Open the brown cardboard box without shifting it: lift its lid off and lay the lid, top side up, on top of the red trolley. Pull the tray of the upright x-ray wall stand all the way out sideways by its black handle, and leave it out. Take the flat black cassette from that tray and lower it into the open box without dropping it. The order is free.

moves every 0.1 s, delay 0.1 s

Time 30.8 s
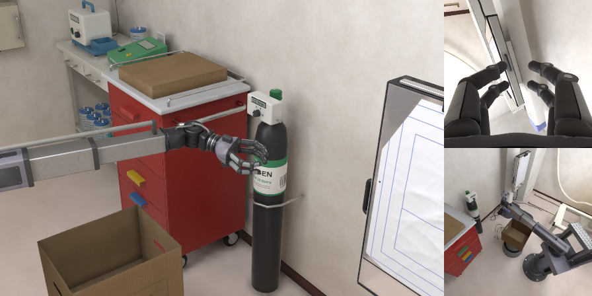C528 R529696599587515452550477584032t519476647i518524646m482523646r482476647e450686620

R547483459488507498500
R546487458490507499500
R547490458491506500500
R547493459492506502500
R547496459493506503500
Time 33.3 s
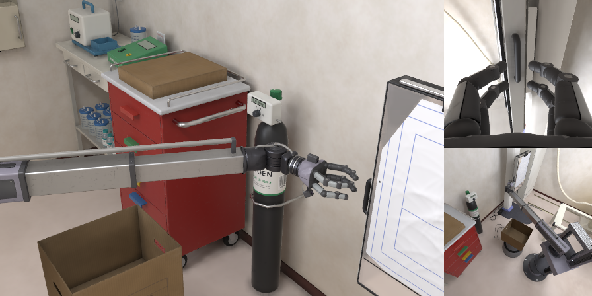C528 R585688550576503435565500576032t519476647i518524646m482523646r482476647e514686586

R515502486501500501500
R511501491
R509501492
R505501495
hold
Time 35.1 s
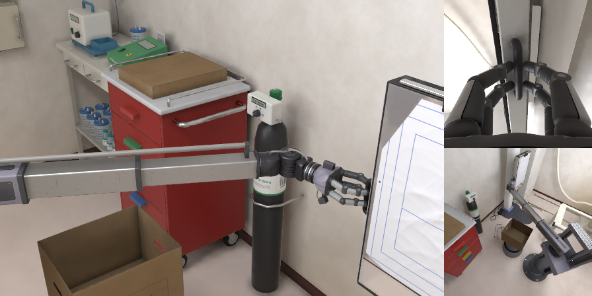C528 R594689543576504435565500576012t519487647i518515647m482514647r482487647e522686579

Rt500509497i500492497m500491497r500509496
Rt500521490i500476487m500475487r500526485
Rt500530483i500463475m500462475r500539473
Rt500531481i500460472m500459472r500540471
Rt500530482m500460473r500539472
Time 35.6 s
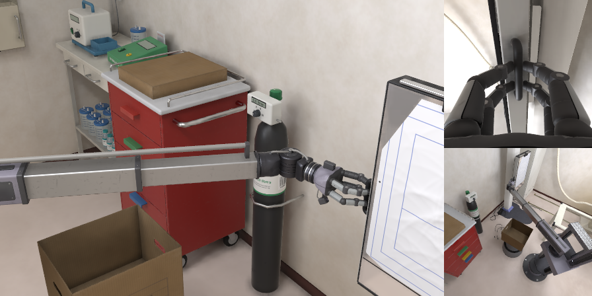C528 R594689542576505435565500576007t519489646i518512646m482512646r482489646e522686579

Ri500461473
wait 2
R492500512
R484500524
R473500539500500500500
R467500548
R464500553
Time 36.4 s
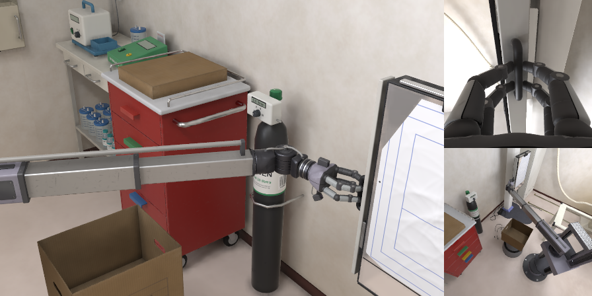C528 R589689549576505435565500576007t519489646i518512646m482512646r482489646e518686585

R463500554
R463500555
R464500554
R464500554
R464500554
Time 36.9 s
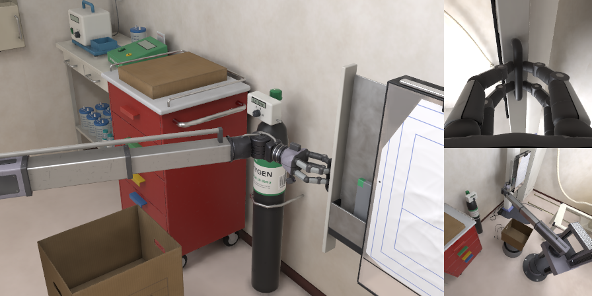C528 R572689573575505435565500576007t519489646i518512646m482512646r482489646e501686607

R464500554
R464500555
R464500556
R464500555
R464500556
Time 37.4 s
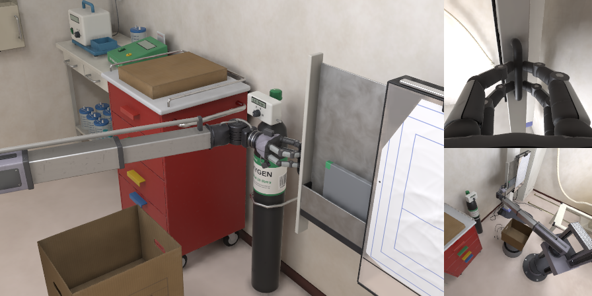C528 R554689597575505434566500575007t519489646i518512646m482512646r482489646e485686628

R465500555
R466500554
R467500552
R473500544
R481500534
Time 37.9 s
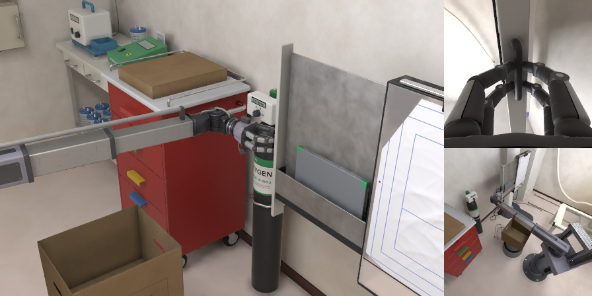C528 R537689621575505434566500575007t519489646i518512646m482512646r482489646e469686649

R490500522
R496500513
hold
hold
R498500510
R497500512
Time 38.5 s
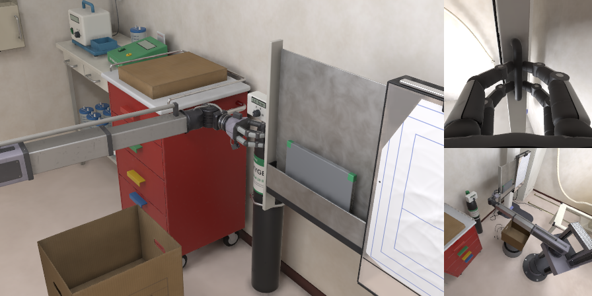C528 R532689628575505434566500575007t519489646i518512646m482512646r482489646e464686655

R496500513
R495500514
R495500514
R495500514
R496500513
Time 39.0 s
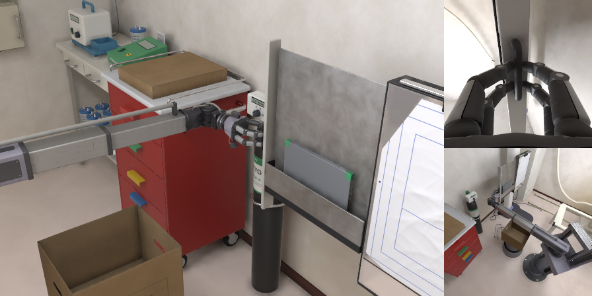C528 R530689630575505434566500575007t519489646i518512646m482512646r482489646e463686657

R496500513
R496500514
R495500514
R495500515
R493500517
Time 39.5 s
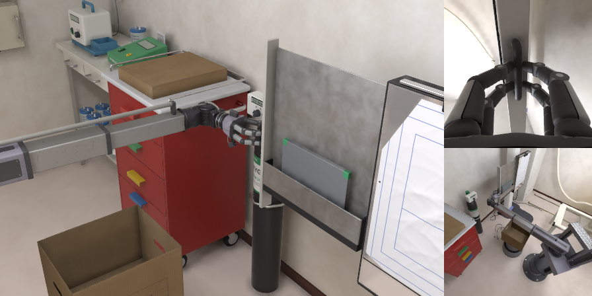C528 R529689631575505434566500575007t519489646i518512646m482511646r482489646e462686659

R500500501500500500500
R500500501
hold
hold
R499500503
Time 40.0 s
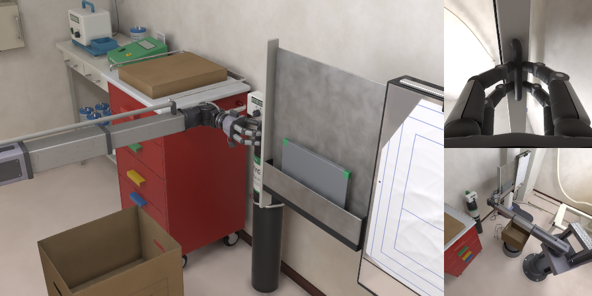C528 R529689631575505434566500575007t519489646i518512646m482512646r482489646e462686659

hold
R500500500
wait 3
Rt500525486i500467480m500467480r500533479
Rt500510496i500486494m500486494r500514494
Rt500499500i500500501m500500501r500500501
Rt500499500i500501500m500501500r500499500
Rt500499500i500501500m500501500r500499500
Rt500499499i500501499m500501499r500499499
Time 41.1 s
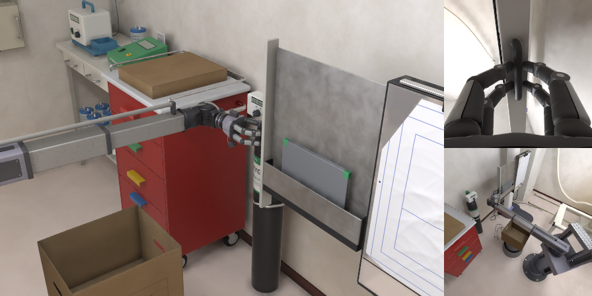C528 R529689631575505434566500575012t519487647i518514647m482514647r482487647e462686659

R501500500t500495499i500504499m500504499r500495499
Rt500492500i500508500m500508500r500492500
R500500500i500507501m500507501r500493500
Rt500497501i500503501m500504501
Rr500499500
hold
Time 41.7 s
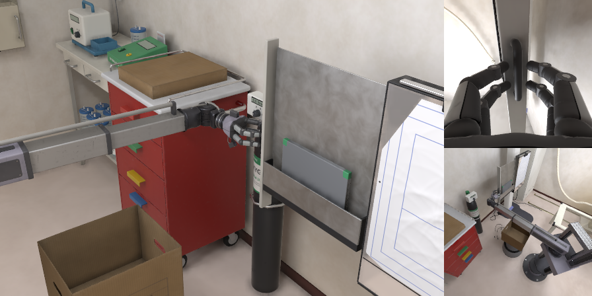C528 R529689631575505434566500575026t519479647i518521647m482521647r482479647e462686659

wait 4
R500500499
hold
hold
hold
R490500509t500495500i500505500m500504500r500495500
R478500516501499500500t500490500i500510500m500510500r500490500
R467503511504496498500t500488500i500513500m500512500r500488500
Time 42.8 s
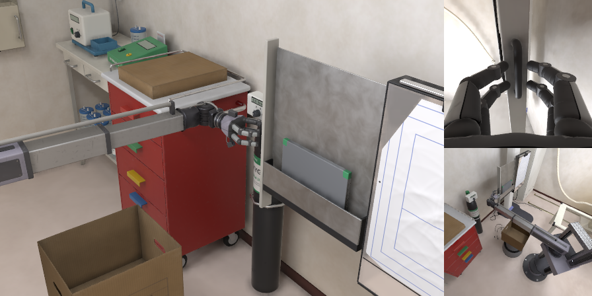C528 R526689633575505434566500575030t519477647i518523647m482523647r482477647e461686660

R464507498509493497500r500491500
R466511483514490496500i500505500
R473514473518487495500
R486516464522484496500
R497519458526482497500
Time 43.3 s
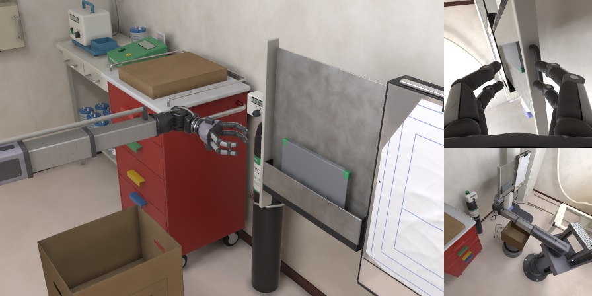C528 R511695627586513451551477583051t519467647i518534647m482534647r482467647e439686648

R508520457527483500500
R516521457528483502500
R519519462526485504500
R518517466523487505500
R516513473518490505500
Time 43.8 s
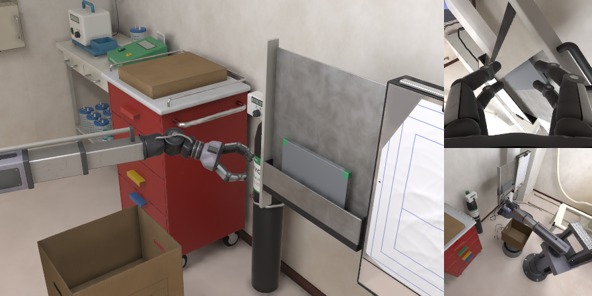C528 R517705606595531489528438573051t519466647i518534647m482534647r482466647e435686608

R513511477515492505500
R512510479513493506500
R511510482511494506500
R513510482511494506500
R514509481511494507500
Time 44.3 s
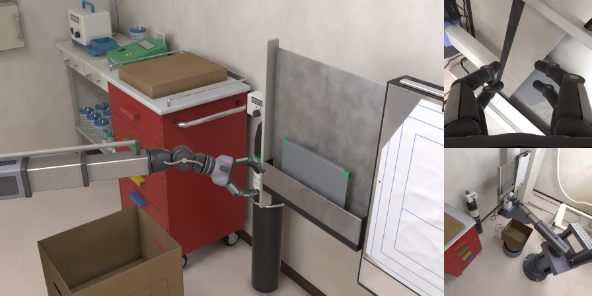C528 R524711595591540511526424559051t519466647i518534647m482534647r482466647e443686585

R516511480512494508500
R519512476513493510500
R527515469515492513500
R534516463517491516500
R538515465515492516500
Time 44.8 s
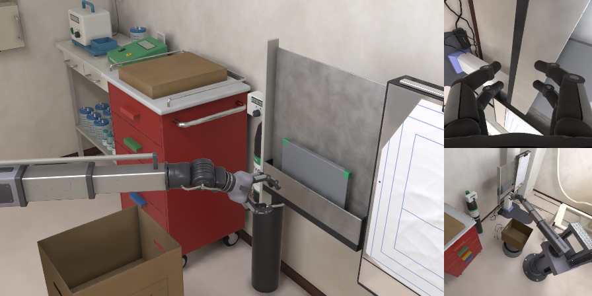C528 R535718582579551533535417543051t519466647i518534647m482534647r482466647e458686563

R535511472511494514500
R530508483507496510500
R522504493503498505500
R512501499501499502500
hold
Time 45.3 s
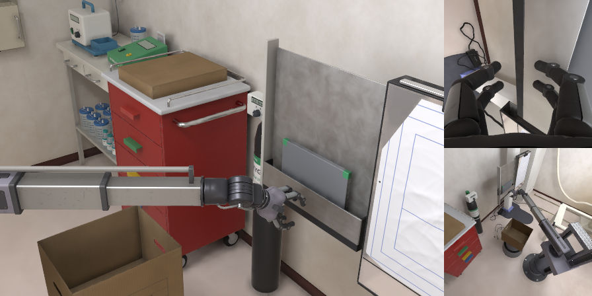C528 R551722572566558547547419534051t519466647i518534647m482534647r482466647e484686543

R500500500
hold
hold
R500497500e500497501
R500491500e500491501
R500485500e500485501
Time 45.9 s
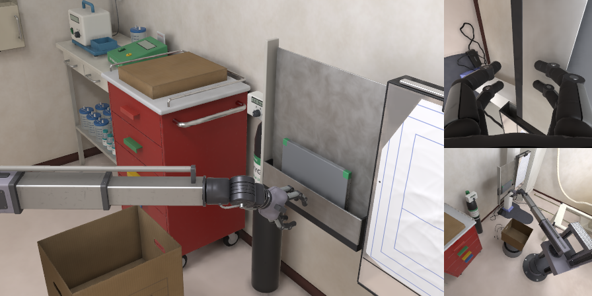C528 R551722572566558548547419534051t519466647i518534647m482534647r482466647e486686543

R500479500e499481500
R500474500e498478500
R500471500e498477499
R500473500e498478499
R500473500e499478500
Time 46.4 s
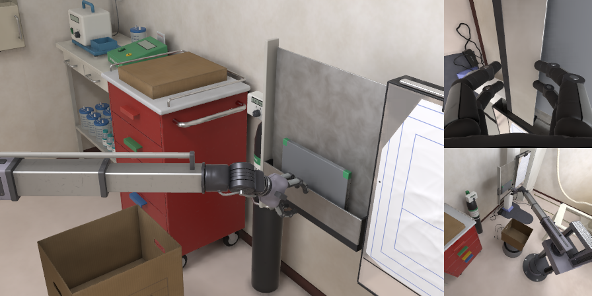C528 R551709572566557548546418534051t519466647i518534647m482534647r482466647e485676543

R500474500e499478500
R500474500e499478500
R500475500e500478500
R500474500e500478500
R500474500e499478500
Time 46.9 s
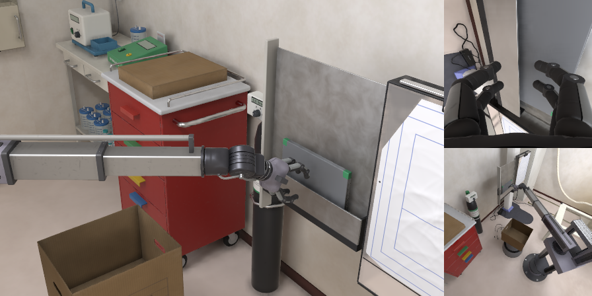C528 R551697572567557548546418534051t519466647i518534647m482534647r482466647e485663543

R500475500e500478500
R500475500e500478500
R500475500e500478500
R500476500e500478500
R500480500e502478501
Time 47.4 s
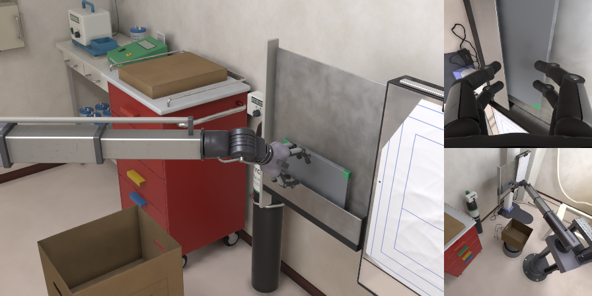C528 R551684572566557548546418534051t519466647i518534647m482534647r482466647e485651543

R500486500e502484501
hold
hold
hold
hold
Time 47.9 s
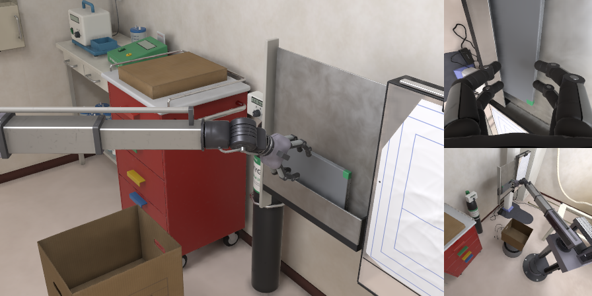C528 R551680572566558548547419534051t519466647i518534647m482534647r482466647e486644543

R508501505
R515502511499500501500
R519503514499500502500
R519503513499500502500
R515505510498500503500
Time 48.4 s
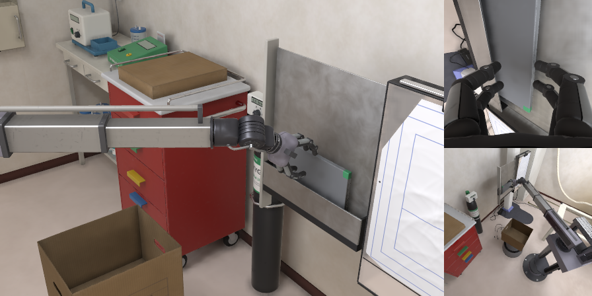C528 R557681576565560547549420535051t519466647i518534647m482534647r482466647e491644547

R508509506497500504500
R499509499496500505500
R491507493497500504500
R485505489498500503500
R483503488
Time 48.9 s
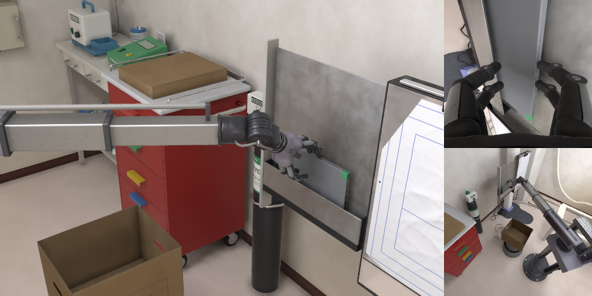C528 R558684577561566544553425539056t519466647i518539647m482539647r482466647e496644550

R489498492501500498500i500493500m500493500
R497493497503500496500i500492499m500492499
R506492503503500496500i500493499
R512494509i500499500m500499500
R515500511i500502500m500501500
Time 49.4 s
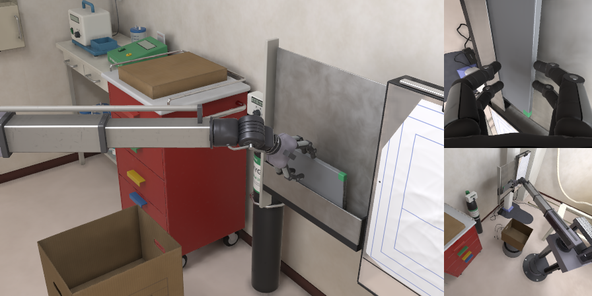C528 R556682575564562546550421536049t519466647i518532646m482532646r482466647e491644546

R513504510499500502500
R507508505497500504500m500501500
R503511502496500505500
R500510500496500505500
R499509500497500505500
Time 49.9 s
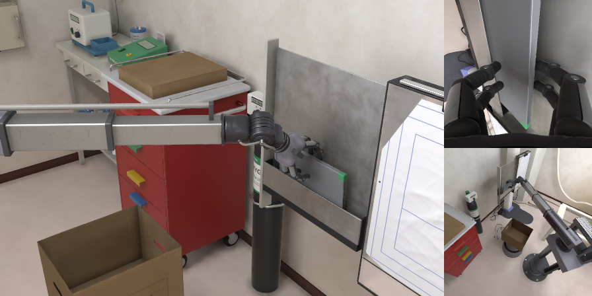C528 R560685578560567543554426540052t519466647i518534646m482533646r482466647e498644551

R500507500497500505500
R500507500497500504500
R500504500498500502500
hold
hold
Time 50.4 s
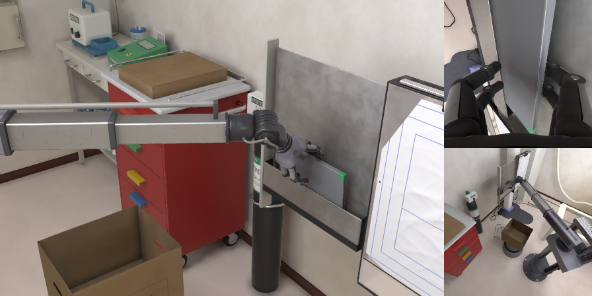C528 R560689578555573540559432543052t519466647i518534646m482533646r482466647e501644553

Rt500503500i500497500m500498500r500503500
Rt500506500i500495500m500495500r500505500
Rr500505500
Rt500506500i500495500m500495500r500505500
Rt500506500i500499500m500501500r500505500
Rt500506500i500501500m500501500r500505500
Rt500506500i500501500r500505500
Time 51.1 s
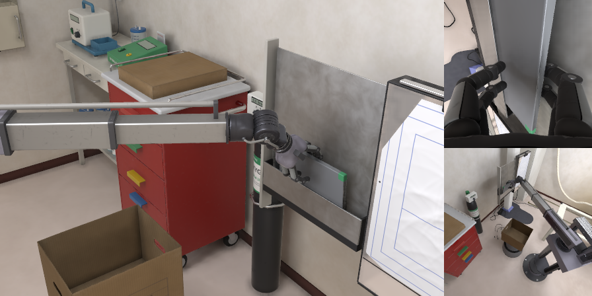C528 R560689578555573540559432543039t519475647i518530647m482530647r482473647e501644553

Rt500506500r500505500
Rt500506500r500505500
Rt500506500r500505500
Rt500506500r500505500
Rt500506500r500505500
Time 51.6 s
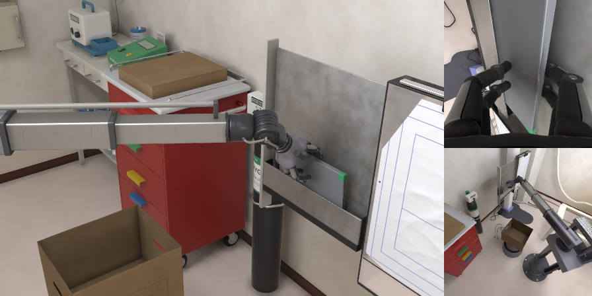C528 R560689578555573540559432543031t519484647i518531647m482531647r482480647e501644553

Rt500506500r500505500
Rt500506500r500505500
Rt500506500r500505500
Rr500505500
Rt500501499r500505500
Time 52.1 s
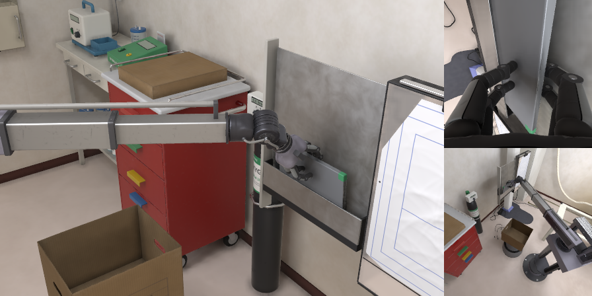C528 R560689578555573540559432543022t519493647i518531647m482531647r482487647e501644553

Rr500505500
Rr500505500
Rt500505498i500494499m500494499r500506497
Rt500514493i500479494m500479494r500517490
Rt500522488i500467488m500467488r500528482
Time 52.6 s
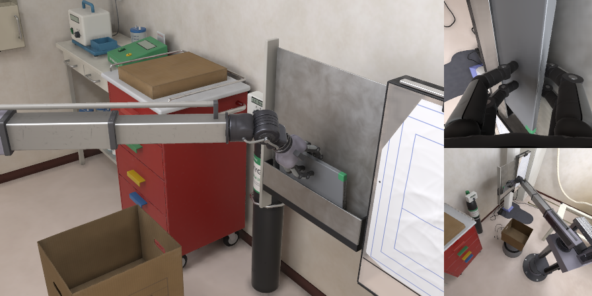C528 R560689578555573540559432543021t519494646i518531646m482531646r482494647e501644553

Rt500523486i500465486m500465486r500530480
Ri500467487m500467487r500530480
Rm500468487
hold
hold
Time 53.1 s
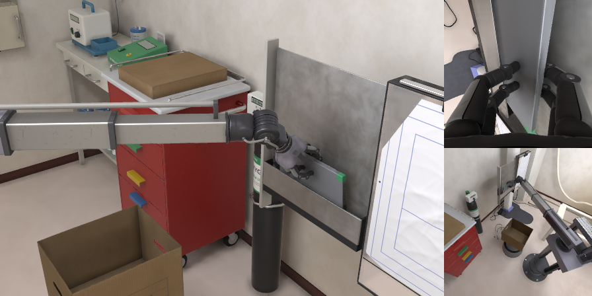C528 R560689578555574540559432544013t519497645i518526646m482526646r482495645e501644553

R501497501
R501492501e500493499
R501483501e500485499
R501474501e499479498
R500467500e496477497
R499465500e494477496
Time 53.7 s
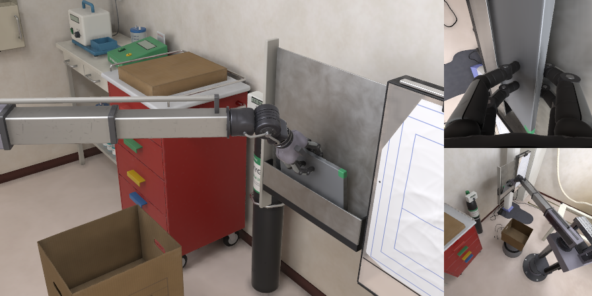C528 R560684578554574539560433544013t519497645i518526646m482526646r482495645e501638553

R499467500e495477497
R500468500r500529481e497477498
R500469501e498478498
R500469501e497478498
R500472501e499478499
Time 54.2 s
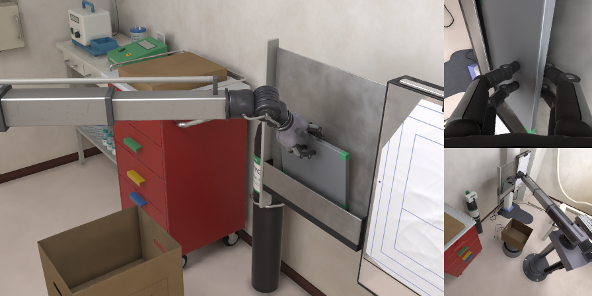C528 R560671578555573540559432543013t519497645i518526646m482526646r482495645e500626552

R500479500e500482500
Re501491500
hold
hold
hold
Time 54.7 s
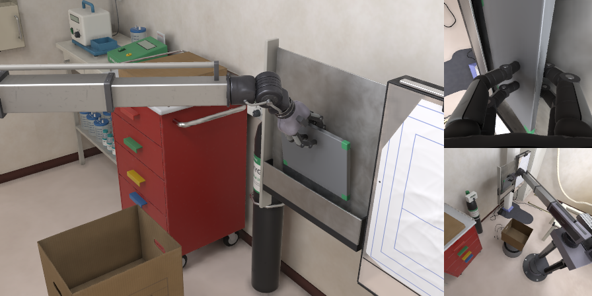C528 R560664578554574539560433544013t519497645i518526646m482526646r482495645e501618553

hold
R490496494
R479496486
R467496478
R459497473
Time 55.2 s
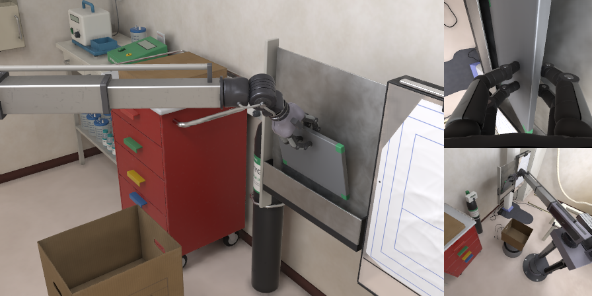C528 R554664574555574540559432543011t519497645i518524645m482524645r482496645e497618550

R454500472500502501500i500472488m500474489
R452504477499504503500
R450505487498507504500
R449505496497508503500
R447504506498509503500
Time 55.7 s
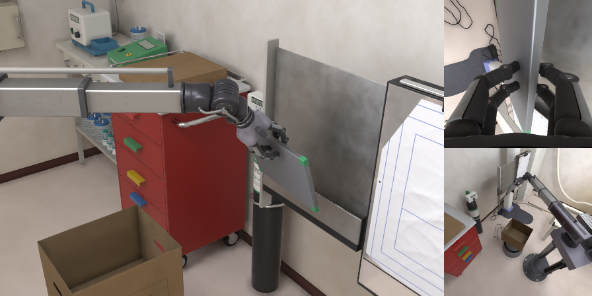C528 R530666563554577534566436540010t519497645i518523645m482523645r482496645e474618542

R447503512499510503500
R448502516499510502500
R449502517499510501500
R449502518499510502500
R449504518499511504500
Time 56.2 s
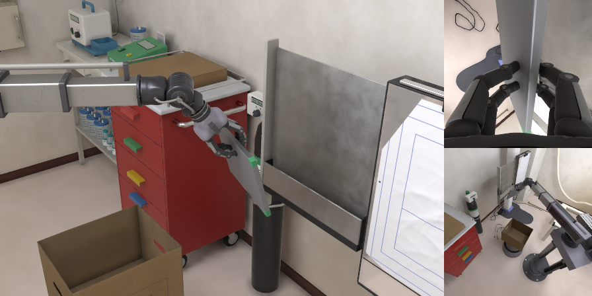C528 R502668570555581521575441529010t519497645i518523645m482523645r482496645e446618554

R450507519499511507500
R451510518498511509500
R454511516497510512500
R457512516498509514500
R460512515498509515500
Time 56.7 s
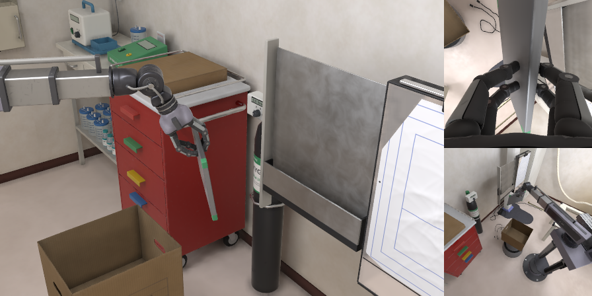C528 R476673579544590507588456515010t519497645i518523645m482523645r482496645e425618569

R462512514499509515500r500527483
R463510514499508516500
R463507513499507516500
R462505513500507516500
R459504514501508517500
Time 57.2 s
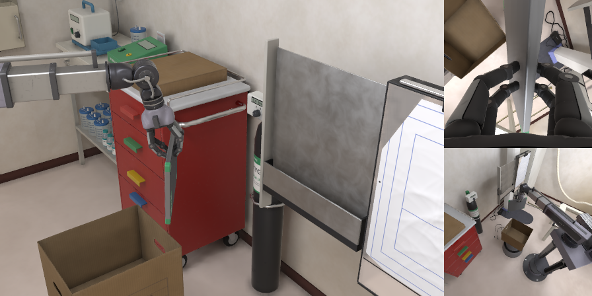C528 R455679586517599500599483502010t519497645i518523645m482522645r482496645e420618579

R456502516501508516500
R454500517501508515500
R453498516501507512500
R456498515501506509500
R463498513502505507500
